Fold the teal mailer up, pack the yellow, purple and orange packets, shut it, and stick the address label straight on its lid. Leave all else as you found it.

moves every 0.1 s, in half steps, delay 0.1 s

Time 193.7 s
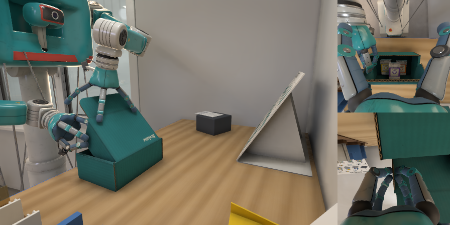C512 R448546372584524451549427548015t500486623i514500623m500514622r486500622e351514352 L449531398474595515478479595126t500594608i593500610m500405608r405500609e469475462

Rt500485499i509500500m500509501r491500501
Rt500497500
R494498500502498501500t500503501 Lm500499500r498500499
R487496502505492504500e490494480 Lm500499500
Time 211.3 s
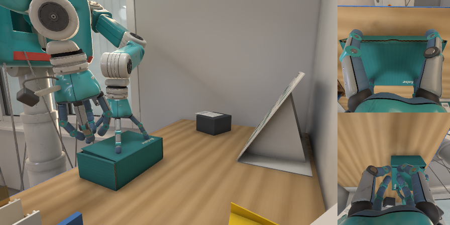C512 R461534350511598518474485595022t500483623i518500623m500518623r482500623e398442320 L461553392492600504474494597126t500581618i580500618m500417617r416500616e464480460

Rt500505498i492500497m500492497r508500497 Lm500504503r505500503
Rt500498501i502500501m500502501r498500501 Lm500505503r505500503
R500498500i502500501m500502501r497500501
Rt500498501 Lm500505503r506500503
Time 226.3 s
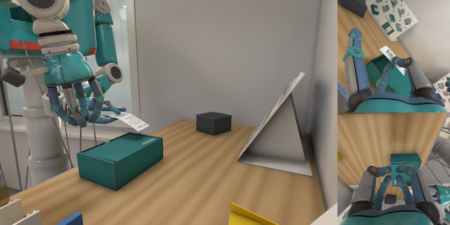C512 R458527347511598518477485596017t500485623i516500623m500515623r484500623e383459320 L457539413598518491518402498000t500505623i583500618m500495623r414500617e434508480

R518496534500490500500 L496498499 B506494479
R516496533500490500500 L496498499 B507493480
R516498533498490499500 L494498498 B507492480
R517498531498492499500 L497498497 B507492481
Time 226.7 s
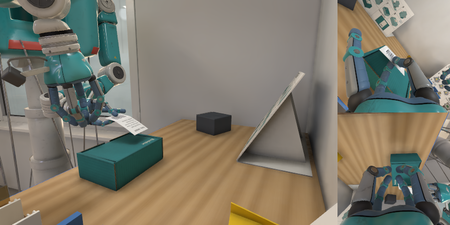C512 R458527347511598518477485596017t500485623i516500623m500515623r484500623e383459323 L456539405597518484517402497000t500505623i583500618m500495623r414500617e438508475

R517496531500492500500 B507491479
R513496530500492500500 L496496499 B507490480
R514496528500492500500 B507489482
R515498526500492500500 B507488483
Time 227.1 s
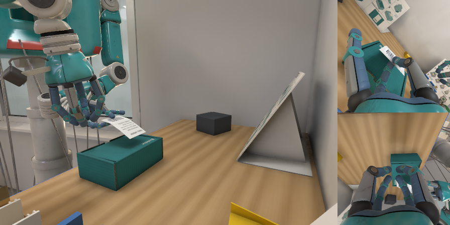C512 R458527348511598518477485596017t500485623i516500623m500515623r484500623e383460325 L456539399596518478517402495000t500505623i583500618m500495623r414500617e442508470

R513498523500492500500 L497498501 B507488484
R511496523500494500500 B507487486
R512496521500494500500 L497496503500498500500 B506487488
R511496516500494500500 L499496504 B505486492
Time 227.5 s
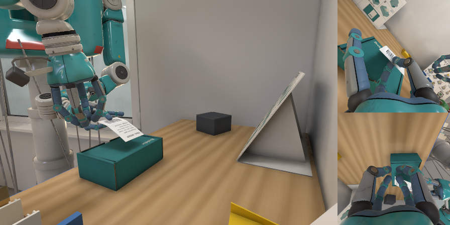C512 R458527348510598518476485596017t500485623i516500623m500515623r484500623e383460327 L455539395595518473517402495000t500505623i583500618m500495623r413500616e444508466

R508496513 L500496506500498500500 B505486493
R505496510501498498500 L500498506498498499500 B504485494
R504498508498498499500 L501498504
R504498508498498499500 L501498504500498500500
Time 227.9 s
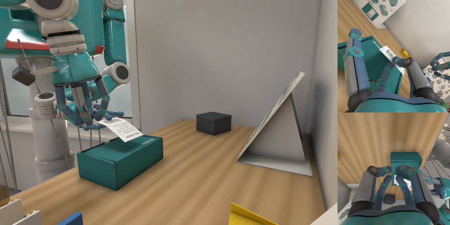C512 R460527349510598518475485596017t500485623i516500623m500515623r484500623e384460329 L455539394595518473517402495000t500505623i583500618m500495623r413500616e445508464

R503498503500498500500 Lt500494497m500507497
R502498501
hold
hold
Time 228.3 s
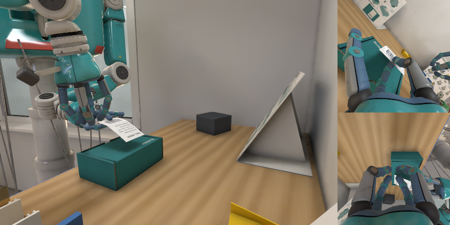C512 R461527350510598518474485595017t500485623i516500623m500515623r484500623e385460329 L456539394595518474517402495000t500505623i583500618m500495624r413500616e445508465

L499496504
L499496504500498500500
R499498502
hold
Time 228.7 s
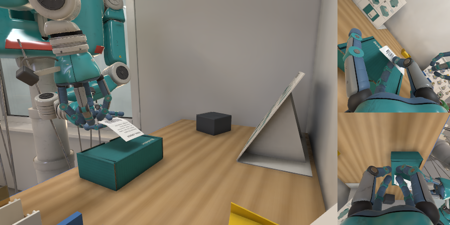C512 R460527350510598518474485595017t500485623i516500623m500515623r484500623e385460329 L456539395595518474517402495000t500505623i583500618m500495624r413500616e445508464

R502500507 L498500499 B500500500
R506506519499500497500 L497502495501500504500e491502501
R513516536497500495500 L492504491501500509500e484502503
R527528553498500493500 L494512487504500512500e480502502
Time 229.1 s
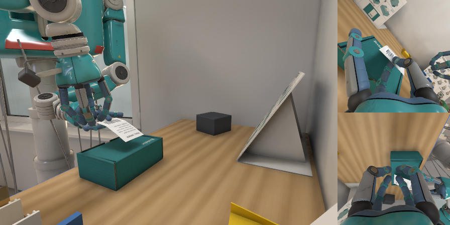C512 R461528352511598518474486596017t500485623i516500623m500515623r484500623e385461331 L455539394595519475518402495000t500505623i583500618m500495624r413500616e444508465

R532536561500500494500 L496516486504500514500e483500501
R530536561498500493500 L497516491503500516500
R527532558 L497516495502500513500
R522530554497500497500 L498518499502500507500
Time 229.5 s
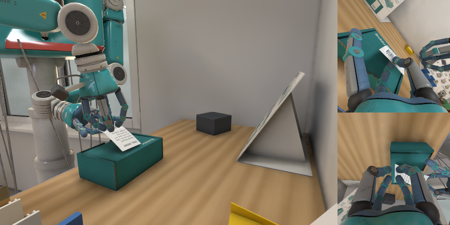C512 R467535364515597517473488596017t500485623i516500623m500515623r484500623e391465338 L454543391592529475528404493000t500505623i583500618m500495624r413500616e441508464

R521530549496502499500 L500520500503500505500
R521530545496502501500 L500518500503500505500
R518528542495500503500 L499512502501502504500
R515526539 L499508502501502504500
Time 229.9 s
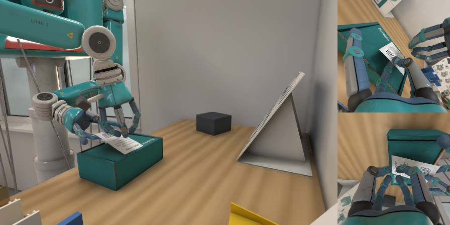C512 R472542374516598514474490596017t500485623i516500623m500515623r484500623e397469349 L454548391591534476533406491000t500505623i583500618m500495624r413500616e440508464

R511520531496500501500 L499504502
R508514522
R503506511
hold
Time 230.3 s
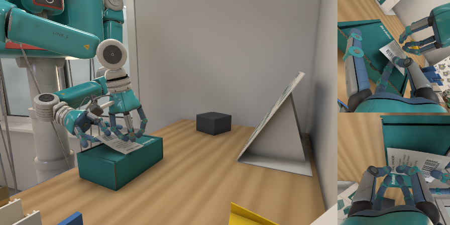C512 R475547381515598512474492596017t500485623i516500623m500515623r484500623e401470358 L454549391590536476535407491000t500505623i583500618m500495624r413500616e440508464

L498498499
hold
hold
R500502500
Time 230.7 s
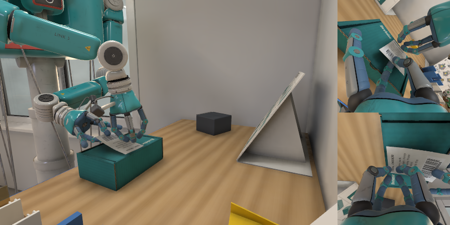C512 R475548381515598512474493596017t500485623i516500623m500515623r484500623e401470358 L454549391590536476535407491000t500505623i583500618m500495624r413500616e440508464

R500510500
R500516500
R500520500
R498518499
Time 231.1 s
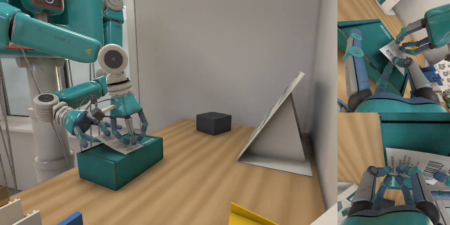C512 R475550381515598512474492596017t500485623i516500623m500515623r484500623e401471360 L454549391590536476535407491000t500505623i583500618m500495624r413500616e440508464

R497516501
R500510500
R499508502t500499501i501500501
R499508502
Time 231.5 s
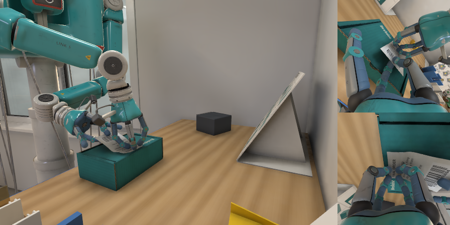C512 R475553381515598512474493596016t500486622i514500622m500515623r484500623e402472362 L454549391590536476535407491000t500505623i583500618m500495624r413500616e440508464

hold
Rt500497502i503500502
hold
Rt500496502
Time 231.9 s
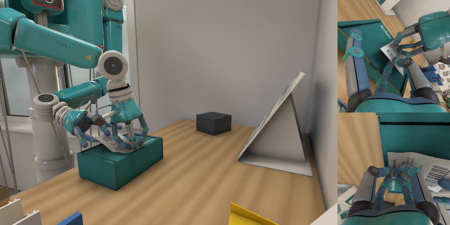C512 R475553381515598511474493596016t500486622i514500622m500515623r484500623e402472363 L454549391590536476535407491000t500505623i583500618m500495624r413500616e440508464

Ri504500502
Rt500495502i505500503 Lt500496498m500506497
Lt500499499m500502499r499500500
Rt500495503 Lt500501500m500499500
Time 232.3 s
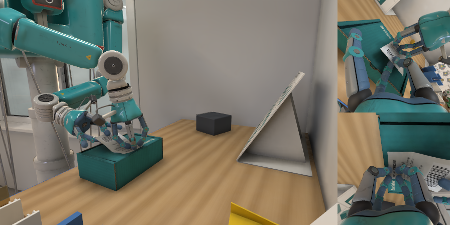C512 R475553381515598511474493596016t500486622i514500622m500515623r484500623e402472363 L454549391590536476535407491000t500505623i583500618m500495624r413500616e440508464

Rt500494503i506500503 Lt500502500m500498500
Lt500503500m500496500
Ri507500504 Lt500505500m500495500
Rt500493503 Lt500508500i507500496m500490499r496500497
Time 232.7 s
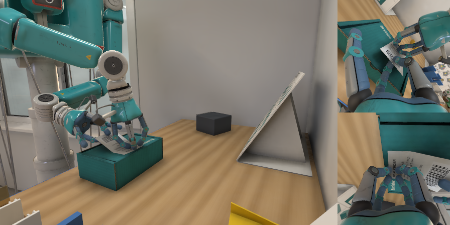C512 R475553381515598511474493596016t500486622i514500622m500515623r484500623e402472363 L454549391590536476535407491001t500507624i583500618m500493624r413500616e440508464

Ri508500504 Lt500506500i510500493m500490498r493500495
Rt500492503 Li509500493m500492498r493500494
Ri509500504 Li504500497m500494498r495500495
Rt500492503 Lt500501500i504500497m500493499r497500497
